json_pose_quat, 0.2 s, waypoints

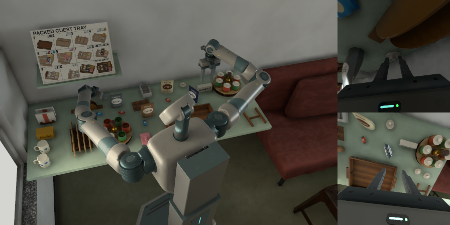R 490 -518 243, 1 0 -100, -20 -98 0, 58. L 905 51 28, 39 -56 -73, 82 57 0, 34. Base. Camera -576 509 1558, 54 -38 -75, -54 -84 4
{"right": {"position": [0.490, -0.518, 0.243], "rotation": [0.002, 0.995, -0.099, 0.005], "gripper": 0.058}, "left": {"position": [0.905, 0.051, 0.028], "rotation": [0.324, 0.429, 0.826, -0.170], "gripper": 0.034}, "base": [0.000, 0.000, 0.000]}

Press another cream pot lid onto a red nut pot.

{"left": {"position": [0.905, 0.051, 0.027], "rotation": [0.327, 0.429, 0.824, -0.170], "gripper": 0.008}}
